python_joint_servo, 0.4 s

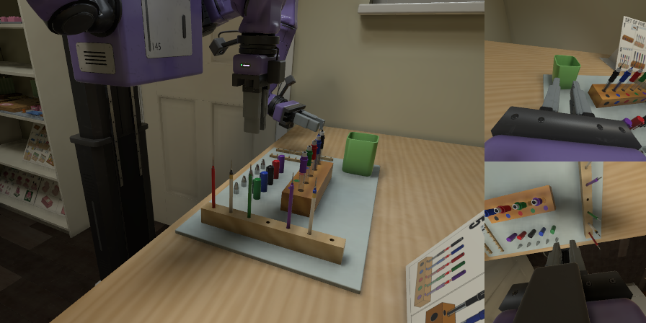R joints 128 47 49 119 -49 -81 85, 437 -185 186, 0 1 -100, -4 -100 -1, 19. L joints 114 7 6 127 -52 106 134, 494 165 109, 93 -29 -21, -30 -95 0, 23. Torso joints 756. Base. Camera 630 -701 333, -36 86 -37, 92 39 2
right.servo_j([2.227, 0.822, 0.856, 2.070, -0.860, -1.419, 1.482])
right.gripper.move(0.019)
left.servo_j([1.991, 0.126, 0.111, 2.225, -0.912, 1.850, 2.336])
left.gripper.move(0.023)
torso.move(0.756)
base.move(0.000, 0.000, 0.000)

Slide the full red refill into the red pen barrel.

right.servo_j([2.357, 1.162, 0.698, 2.254, -0.967, -1.544, 1.437])
left.servo_j([1.994, 0.126, 0.111, 2.226, -0.909, 1.847, 2.338])
torso.move(0.755)
